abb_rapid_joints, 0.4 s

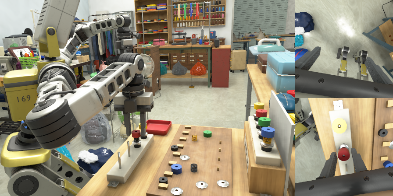R joints 112 99 -93 138 -79 105 165, 248 -354 74, 0 0 -100, 82 -57 0, 36. L joints 135 44 -110 100 123 -97 52, 404 199 212, 0 0 -100, 0 -100 0, 110. Torso joints 284. Base. Camera 32 -1014 377, 35 89 -27, 92 -38 -6
T_ROB_R: MoveAbsJ [111.8,99.4,-93.4,138.3,-78.7,104.6,165.4], vmax, fine, tool0;
T_ROB_R: g_MoveTo 35.6;
T_ROB_L: MoveAbsJ [135.0,43.6,-110.3,99.6,123.1,-97.0,52.3], vmax, fine, tool0;
T_ROB_L: g_MoveTo 110.0;
Set_torso [284.1];
Set_base [0.0,0.0,0.0];

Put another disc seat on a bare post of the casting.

T_ROB_R: MoveAbsJ [112.3,95.9,-89.7,133.0,-75.9,107.7,138.8], vmax, fine, tool0;
T_ROB_R: g_MoveTo 31.6;
